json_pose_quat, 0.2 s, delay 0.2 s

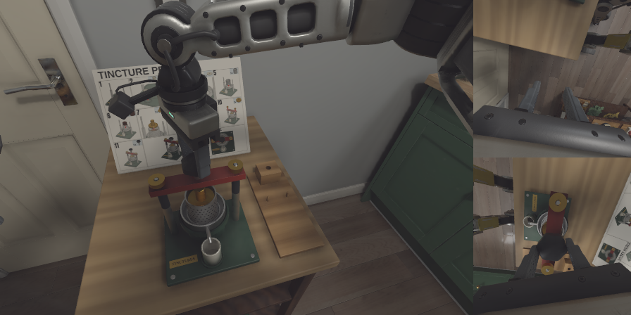R 430 -27 1030, 0 0 -100, 93 36 0, 51. L 370 284 1017, -1 0 -100, -100 0 1, 44. Base. Camera 120 -21 1316, 71 -19 -68, -26 -97 0
{"right": {"position": [0.430, -0.027, 1.030], "rotation": [0.000, 0.566, 0.824, 0.001], "gripper": 0.051}, "left": {"position": [0.370, 0.284, 1.017], "rotation": [0.002, 0.707, -0.708, -0.002], "gripper": 0.044}, "base": [0.000, 0.000, 0.000]}

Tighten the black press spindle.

{"right": {"position": [0.430, -0.028, 1.029], "rotation": [0.000, 0.863, 0.506, 0.001], "gripper": 0.046}, "left": {"rotation": [0.001, 0.706, -0.708, -0.003]}}
